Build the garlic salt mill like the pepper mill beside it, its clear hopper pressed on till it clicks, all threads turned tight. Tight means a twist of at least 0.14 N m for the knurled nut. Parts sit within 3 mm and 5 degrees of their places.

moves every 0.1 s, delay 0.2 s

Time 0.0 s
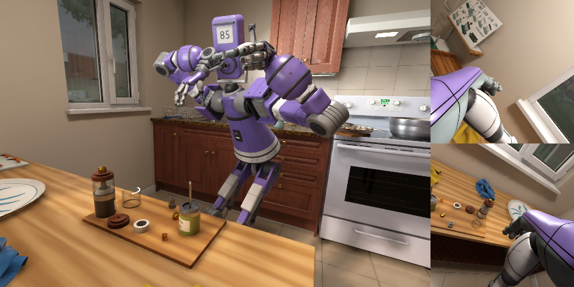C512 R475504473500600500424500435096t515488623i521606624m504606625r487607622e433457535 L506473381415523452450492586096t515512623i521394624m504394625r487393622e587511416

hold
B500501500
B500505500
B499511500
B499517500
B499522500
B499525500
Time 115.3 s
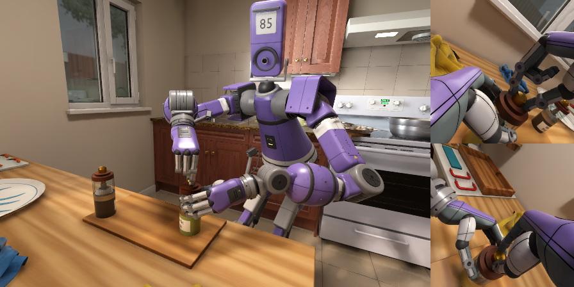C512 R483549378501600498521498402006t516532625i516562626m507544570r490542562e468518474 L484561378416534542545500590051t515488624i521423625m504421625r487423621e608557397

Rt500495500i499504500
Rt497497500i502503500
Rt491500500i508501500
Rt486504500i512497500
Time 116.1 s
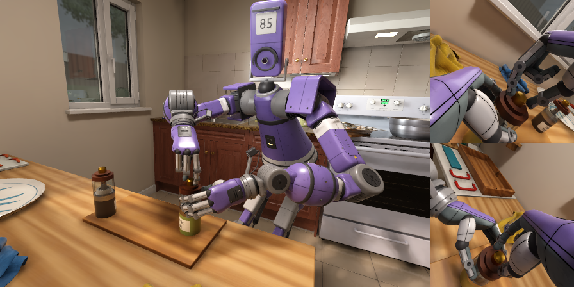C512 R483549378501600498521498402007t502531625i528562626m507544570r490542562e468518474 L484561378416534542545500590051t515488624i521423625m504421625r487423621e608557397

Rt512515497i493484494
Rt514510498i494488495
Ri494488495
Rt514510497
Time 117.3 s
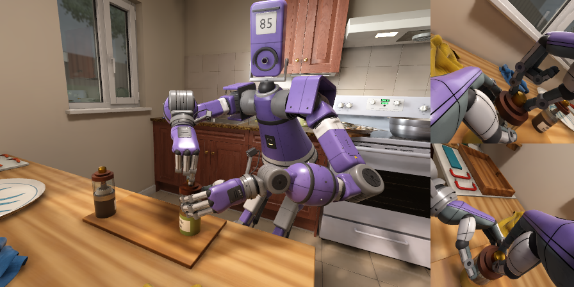C512 R483549378501600498521498402006t516532625i515562626m507544569r490542562e468518474 L484561378416534542545500590051t515488624i521423625m504421625r487423621e608557397

Rt499495500i500504500
Rt494498500i505502500
Rt488502500i511498500
Rt486506500i514494500
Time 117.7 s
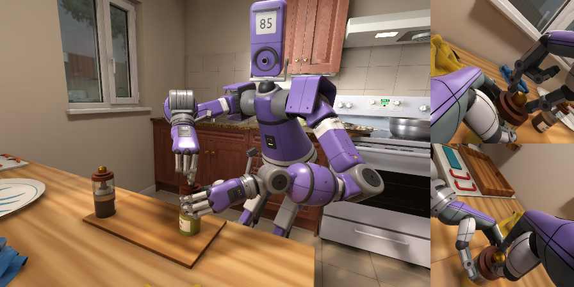C512 R483549378501600498521498402013t516527625i515566626m507544570r490542562e468518474 L484561378416534542545500590051t515488624i521423625m504421625r487423621e608557397

Rt490508499i510493499
Rt499510499i502490498
Rt508514498i495486496
Rt512516498i492484495
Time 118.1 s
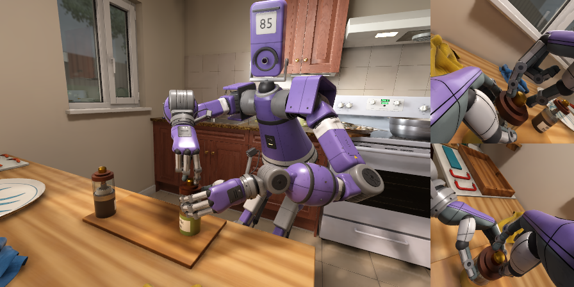C512 R483549378501600498521498402004t501533624i529560625m507544570r490542562e468518474 L484561378416534542545500590051t515488624i521423625m504421625r487423621e608557397

Rt514510499i494488496
Rt514510498i494488495
Rt514511497i494488495
R500501500t514512496i494487494
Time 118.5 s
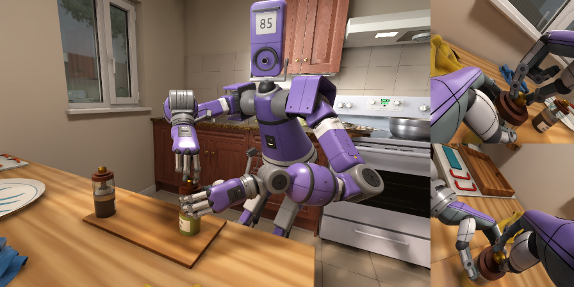C512 R483549378501600498521498402000t504536625i527558626m507544570r490542562e468518474 L484561378416534542545500590051t515488624i521423625m504421625r487423621e608557397

Rt513514495i494486494
Rt512515494
Rt511517494i496484494
Rt511518494
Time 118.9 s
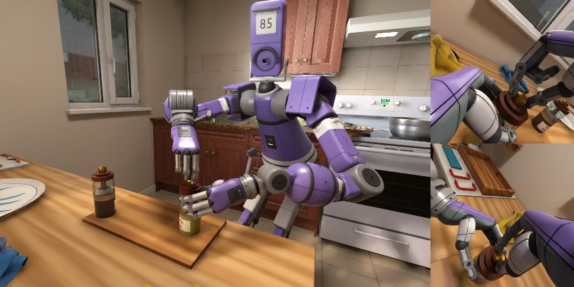C512 R483549378501600498521498402005t510532625i520561626m507544570r490542562e468518474 L484561378416534542545500590051t515488624i521423625m504421625r487423621e608557397

hold
Rt503499500i498501500
Rt502496500i499504500
Ri499504499
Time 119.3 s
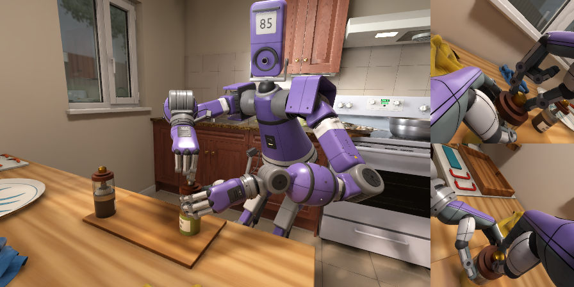C512 R483549378501600498521498402006t516532625i516562626m507544570r490542562e468518474 L484561378416534542545500590051t515488624i521423625m504421625r487423621e608557397

Rt497497499i503503499
Rt490500499i509500499
Rt485504499i513496500
Rt486507500i512494500
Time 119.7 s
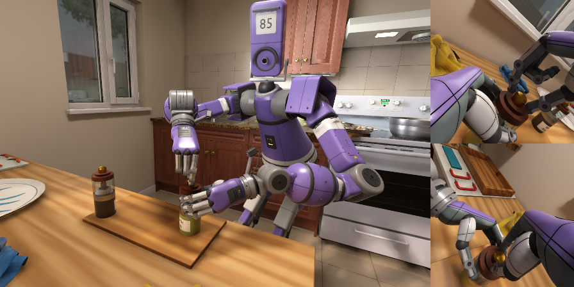C512 R483549378501600498521498402012t515528625i516566625m507544570r490542562e468518474 L484561378416534542545500590051t515488624i521423625m504421625r487423621e608557397

Rt495509500i505492500
Rt505513499i497488498
Rt512516498i493484496
Rt514510499
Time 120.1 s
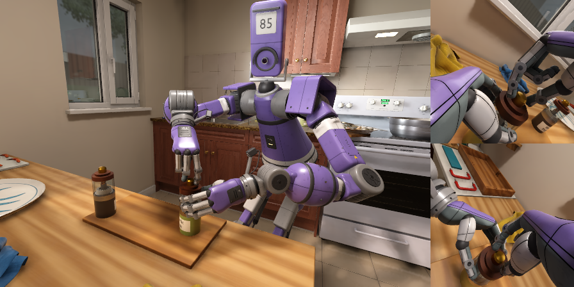C512 R483549378501600498521498402002t501535624i529559625m507544570r490542562e468518474 L484561378416534542545500590051t515488624i521423625m504421625r487423621e608557397

Ri494488495
Rt514510498
Rt513512496i494487494
Rt513514495i495486494
